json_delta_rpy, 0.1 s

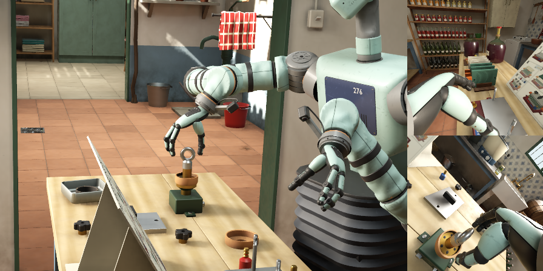R 543 -126 149, 0 1 -100, 96 -27 0, 57, tips 13 3 104, 17 73 106, 3 72 105. L 574 376 191, 71 -7 -70, -10 -100 0, 81, tips 13 10 103, 18 -89 104, 3 -90 105. Base. Camera 1382 1291 571, -52 -83 -23, -85 52 5

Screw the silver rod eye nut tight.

{"right": {"position": {"x": 0.4, "y": 2.4, "z": 2.0}, "rotation": {"roll": 0.1, "pitch": -0.1, "yaw": 4.0}, "grip": 0.68}}
